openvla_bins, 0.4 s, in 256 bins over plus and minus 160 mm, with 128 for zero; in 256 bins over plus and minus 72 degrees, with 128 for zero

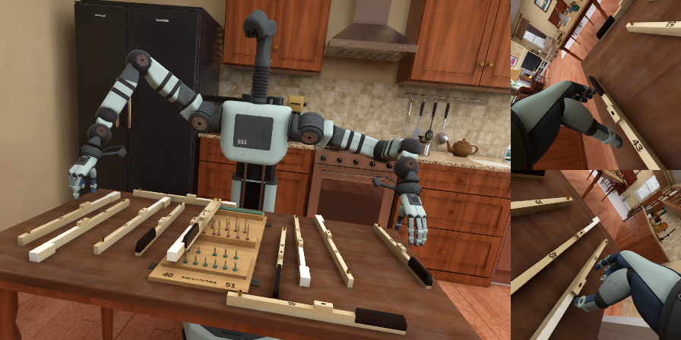R -535 73 967, -8 97 23, -16 21 -96, 43, tips 13 1 104, 13 77 105, 5 36 62, -8 33 55. L 431 186 890, -9 97 23, 1 -23 97, 81, tips 13 10 103, 18 -89 104, 3 -89 105, -11 -90 102. Base. Camera 410, 10 -97 -23

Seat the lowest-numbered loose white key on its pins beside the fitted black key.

128 134 130 128 128 128 135 128 128 128 128 128 128 128 128 128 128 128 128 128 128 128 128 128 128 255 128 128 128 128 128 128 128 128 128 128 128 128 128 128 128
